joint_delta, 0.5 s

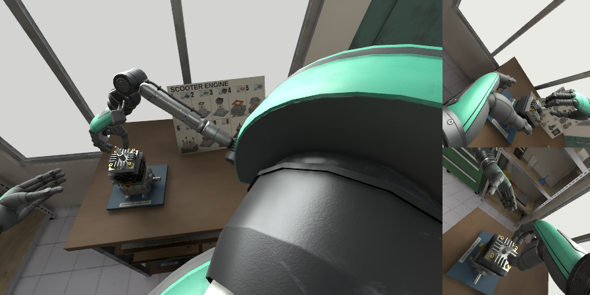R joints 30 27 -14 97 51 -83 -24, 523 -185 236, 2 1 -100, 71 70 2, 31, tips 15 24 124, 24 70 126, 6 69 125, -10 40 66, -22 39 59. L joints 33 12 -25 64 90 -53 28, 564 -23 216, -23 -97 -12, -92 17 35, 96, tips 15 12 123, 21 -106 124, 4 -106 125, -13 -107 122, -28 -104 102. Torso joints 445. Base. Head -54 48. Camera 47 -64 644, 39 -55 -74, -81 -58 0

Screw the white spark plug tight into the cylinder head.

R482499498490496524487495t500502501i500497500m500499500r501500501l501500500 B500500500
